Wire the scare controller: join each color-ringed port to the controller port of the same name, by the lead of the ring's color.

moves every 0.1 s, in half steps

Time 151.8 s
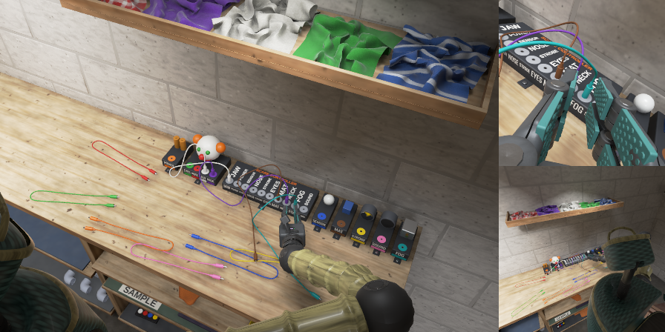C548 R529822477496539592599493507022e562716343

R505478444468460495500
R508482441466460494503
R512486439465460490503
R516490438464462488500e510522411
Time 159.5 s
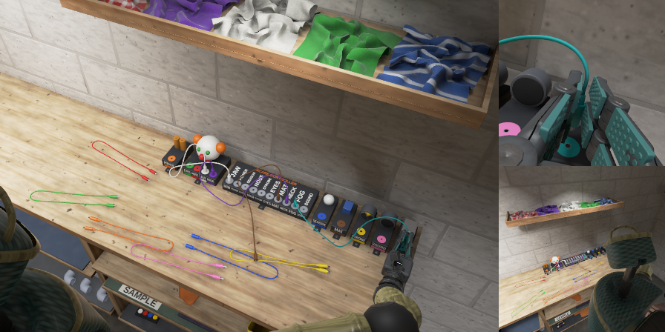C548 R623828459543500590590500457011e564730344

hold
R505506496
R507508496
R509508495
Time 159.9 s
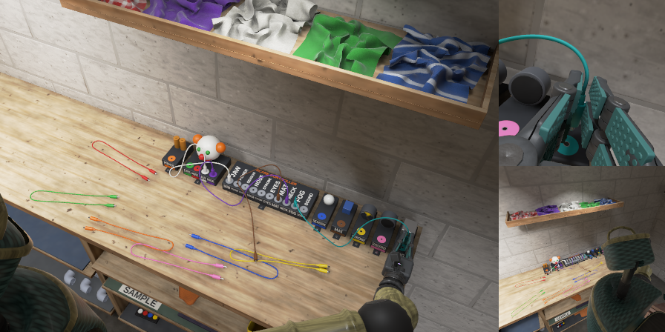C548 R624829459543501590590500457011e564732345

hold
hold
hold
hold
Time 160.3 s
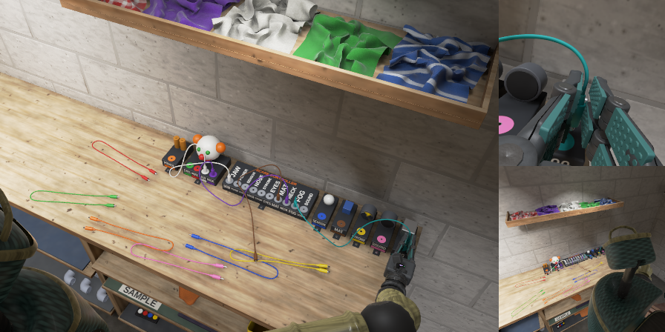C548 R625830458543501590590500457011e564732345

R491502505
R489510506
R489516506
R491520505
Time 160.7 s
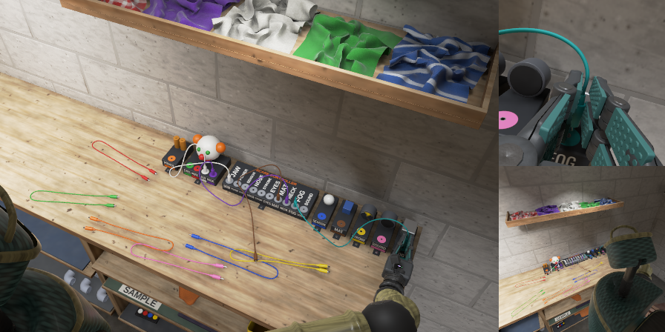C548 R624833459543501590590500457011e564733346

R491518502
R496512501
R497510500
hold
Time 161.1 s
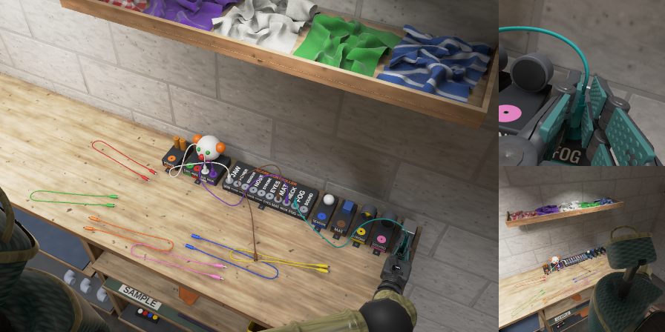C548 R624835459543500590590500457012e563735348

hold
R497510500
R497512500
hold
